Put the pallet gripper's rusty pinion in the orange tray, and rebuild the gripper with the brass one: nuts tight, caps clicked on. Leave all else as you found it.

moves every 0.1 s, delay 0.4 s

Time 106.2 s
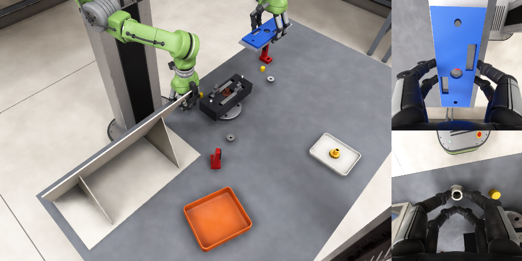C553 R493702433500600500580500560015t518485646i518516646m482504646r482494646e427637471 L566663483500600500429500570069t518542646i518457646m482457646r482542646e509623530

Rt500501500i500499500m500499500r500501500
Rt500499500i500501500m500501500r500499500
Rt500499500i500501500m500501500r500499500
Rt500498499i500501499m500502499r500499499
R499498500t500498499i500502499m500502499r500498499
R499490500t500493500i500506500m500511500r500489500
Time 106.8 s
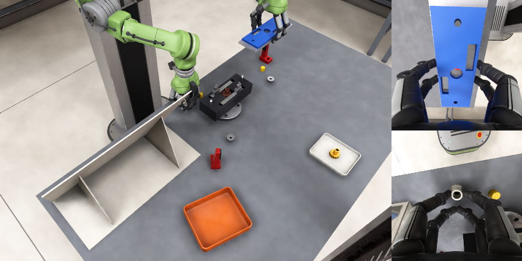C553 R494702433500600500579500561017t518484647i518518647m482505647r482493647e427637471 L566663483500600500429500570069t518542646i518457646m482457646r482542646e509623530

R499480500t500495500m500514500r500488500
R502469499t500498501i500502501r500490501
R505461498t500501500i500499500m500506500
R509455496i500498500
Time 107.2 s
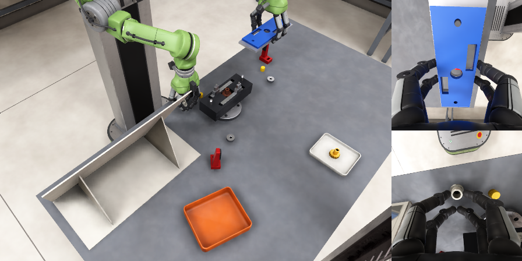C553 R494702433500600500579500561022t518482646i518520646m482508646r482491646e427637471 L566663483500600500429500570069t518542646i518457646m482457646r482542646e509623530

R513454494t500501500i500498500
R519457494
R525462495
R533474497
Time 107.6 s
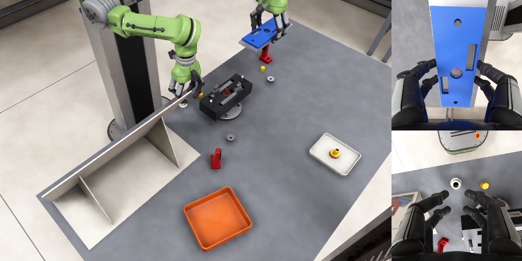C553 R495688432500600500579500561029t518478646i518523647m482521646r482479647e428634471 L566663483500600500429500570069t518542646i518457646m482457646r482542646e509623530

R541485498
R544495499
R543500500
R536501500
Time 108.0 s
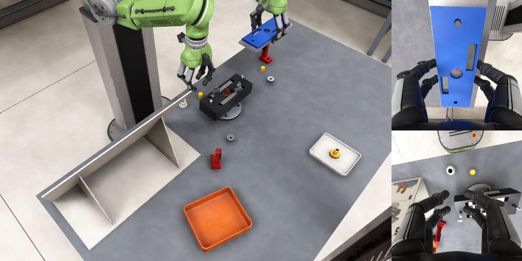C553 R505671429500600500579500561026t518479647i518521647m482521646r482479647e437627466 L566663483500600500429500570069t518542646i518457646m482457646r482542646e509623530

R529501501
R519501500e516493496
R511500500
R504500500
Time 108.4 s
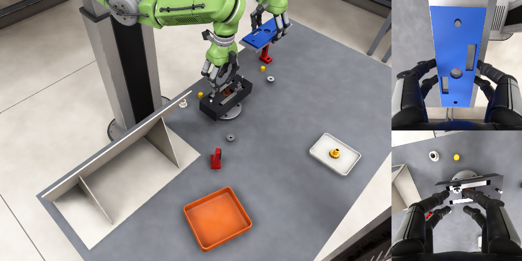C553 R523669428499600500579501561026t518479647i518521647m482521646r482479647e453623460 L566663483500600500429500570069t518542646i518457646m482457646r482542646e509623530

hold
R499499500
hold
hold
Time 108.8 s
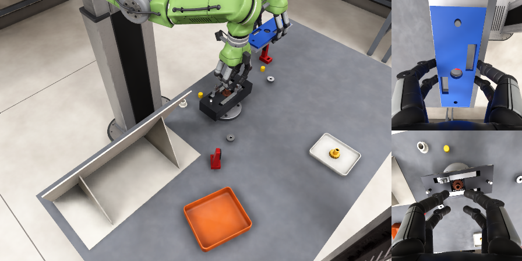C553 R531670428499600500579501561026t518479647i518521647m482521646r482479647e461619458 L566663483500600500429500570069t518542646i518457646m482457646r482542646e508623530

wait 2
R499509501
R499519501
R499525501
R499524500
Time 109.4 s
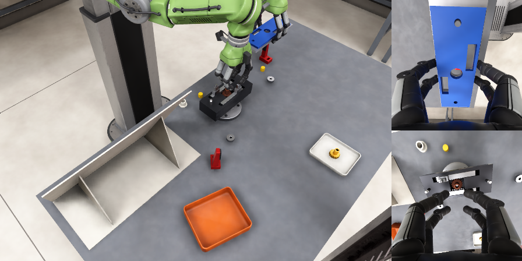C553 R532670428500600500579500561026t518479647i518521647m482521646r482479647e461620458 L566663483500600500429500570069t518542646i518457646m482457646r482542646e509623530

R498519500
R498513500
R499506500
hold
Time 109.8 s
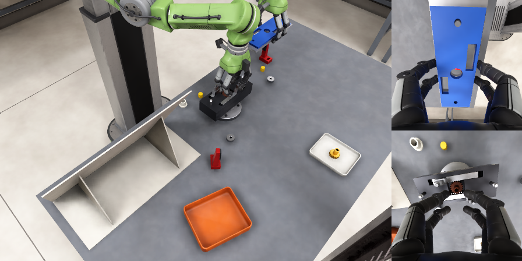C553 R532678428499600500579501561026t518479647i518521647m482521646r482479647e461622458 L566663483500600500429500570069t518542646i518457646m482457646r482542646e509623530

hold
hold
hold
hold
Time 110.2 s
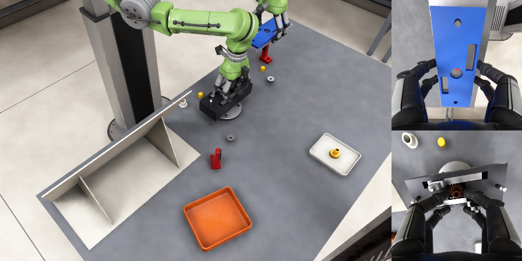C553 R532683428500600500579500561026t518479647i518521647m482521646r482479647e461624458 L566663483500600500429500570069t518542646i518457646m482457646r482542646e509623530

hold
Rt500505500i500495500m500496500r500505500
hold
Rt500505500i500495500m500496500r500505500
Rt500505500i500495500m500496500r500505500
Rt500505500i500495500m500496500r500505500
Rt500505500i500495500m500496500r500505500
Rt500499500i500499500m500496500r500505500
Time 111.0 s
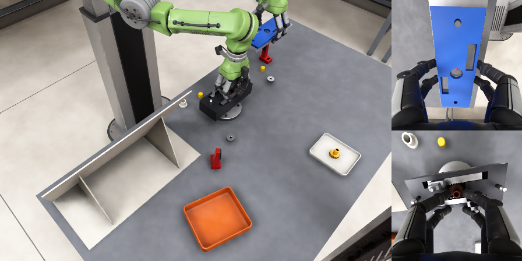C553 R532683428500600500579500561019t518483647i518518647m482518646r482482647e461624458 L566663483500600500429500570069t518542646i518457646m482457646r482542646e509623530

Rm500496500r500505500
Rm500496500r500505500
Rm500495500r500505500
Rt500501500m500495500r500504500
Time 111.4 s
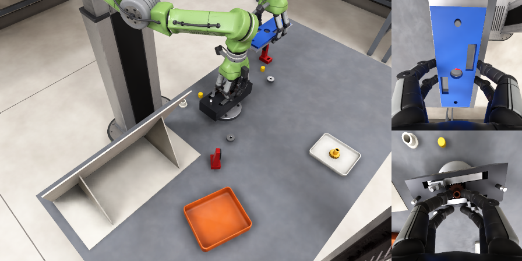C553 R532683428500600500579500561011t518487647i518514647m482514646r482487647e461624458 L566663483500600500429500570069t518542646i518457646m482457646r482542646e509623530

Rm500495500
Rt500506498i500492497m500494497r500507497
Rt500513494i500481491m500484491r500517490
Rt500519490i500472485m500475484r500527483
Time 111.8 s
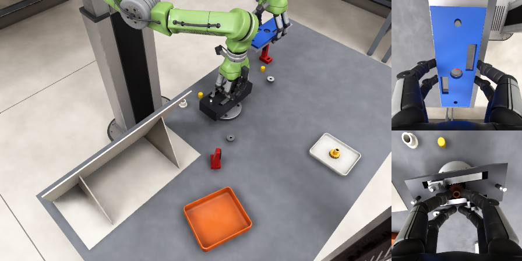C553 R532683428500600500579500561013t518485647i518514647m482509646r482493647e461624458 L566663483500600500429500570069t518542646i518457646m482457646r482542646e509623530

Rt500520490i500471484m500474484r500527483
hold
R498495501i500472485
R498489501
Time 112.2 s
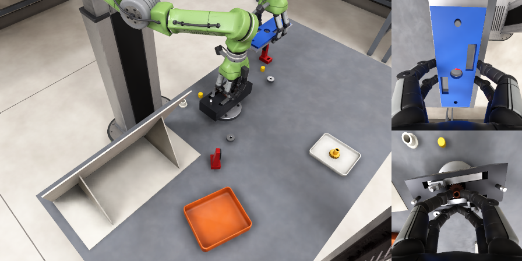C553 R532683428500600500579500561009t518487646i518512646m482506646r482495646e461624458 L566663483500600500429500570069t518542646i518457646m482457646r482542646e509623530

R498484500
R499482500
R499478500
R499472501
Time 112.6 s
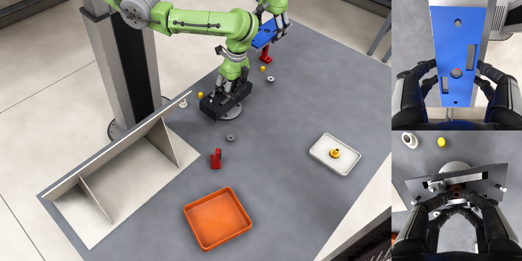C553 R532683428500600500579500561007t518488646i518511646m482506645r482496646e461624458 L566663483500600500429500570069t518542646i518457646m482457646r482542646e509623530

R496472499
R491478496
R482482491500502500500
R472483485500504500500
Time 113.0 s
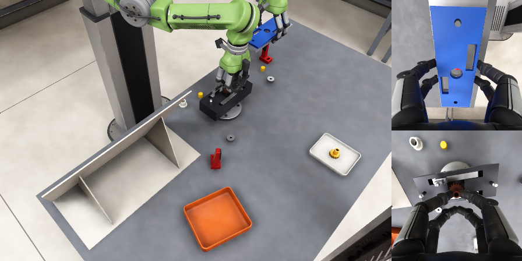C553 R532675428500600500579500561007t518488646i518511646m482506645r482496646e461622458 L566663483500600500429500570069t518542646i518457646m482457646r482542646e509623530

R463482480500508500500
R457480477501512500500
R455479476501515501500
R455479476500516501500e477482498 Lr500446477
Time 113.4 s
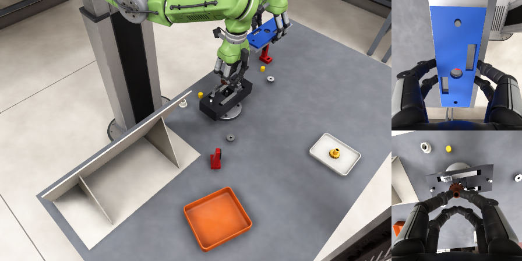C553 R528665426500600500580500560007t518488646i518511646m482506645r482496646e459619458 L566663483500600500429500570069t518542646i518457646m482457646r482542646e509623530

R459481477500514501500e478478500
R465484481500511501500e483482500 L499498501
R473488486500508501500
R482492491500505501500
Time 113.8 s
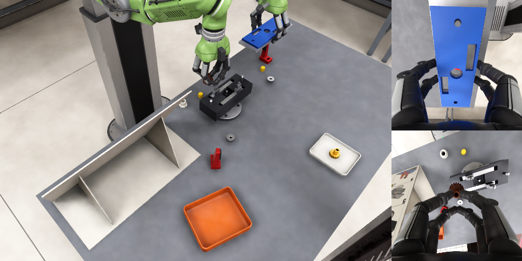C553 R512657417501600500588499547007t518488646i518511646m482506645r482496646e449618457 L566663483500600500429500570069t518542646i518457646m482457646r482542646e509623530

R489495495
hold
R498499500
hold
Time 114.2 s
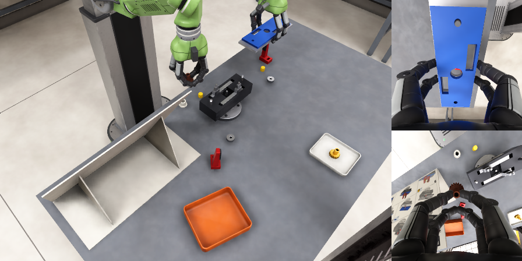C553 R497650409501600500595499531007t518488646i518511646m482506645r482496646e440611457 L566663483500600500429500570069t518542646i518457646m482457646r482542646e509623530

hold
B502501502
B508504507
B517509513
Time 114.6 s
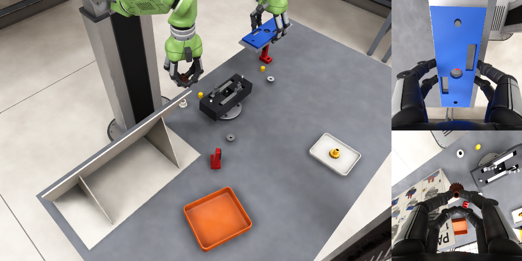C553 R495649408501600500596499530007t518488646i518511646m482506645r482496646e440610457 L566663483500600500429500570069t518542646i518457646m482457646r482542646e509623530

B527514520
R505501500500500501500 B535518527
B542522533
B547525537
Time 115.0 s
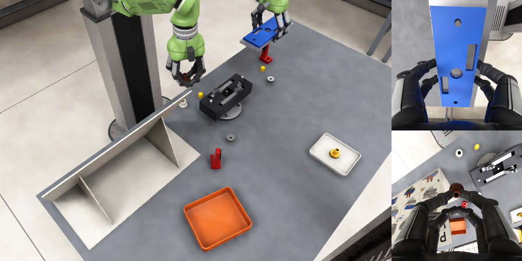C553 R497649408501600500595499531007t518488646i518511646m482506645r482496646e442610457 L568662484500600500428500569069t518542646i518457646m482457646r482542646e510623530

B550527541
B552528542
B552528542
B551528542
